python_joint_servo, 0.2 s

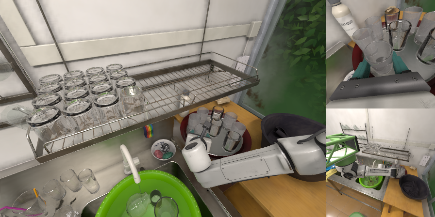R joints 48 77 -132 103 4 -84 -52, 915 -113 504, 71 -51 -48, -58 -82 0, 60. Torso joints 611. Base. Head -15 38. Camera 526 172 1015, 76 -21 -62, -26 -97 0
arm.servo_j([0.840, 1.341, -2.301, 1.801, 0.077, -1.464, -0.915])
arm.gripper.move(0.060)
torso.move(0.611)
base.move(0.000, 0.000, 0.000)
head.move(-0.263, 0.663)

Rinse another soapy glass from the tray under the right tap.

arm.servo_j([0.840, 1.341, -2.301, 1.799, 0.077, -1.463, -0.915])
arm.gripper.move(0.050)
